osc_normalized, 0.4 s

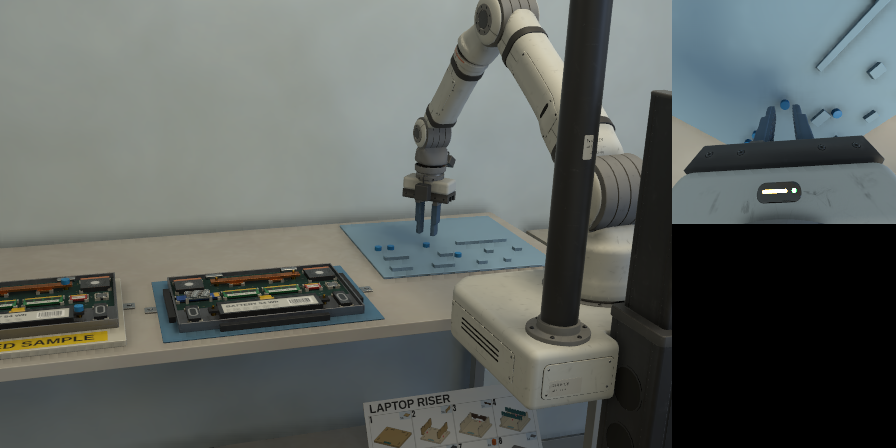R 648 43 869, 1 1 -100, -73 -68 -1, 24. Base. Camera -994 756 1430, 91 -28 -30, -28 -96 1

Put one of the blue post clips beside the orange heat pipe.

[-0.005, 0.002, -0.035, -0.007, 0.002, 0.000, 0.57, 0.000, 0.000, 0.000]
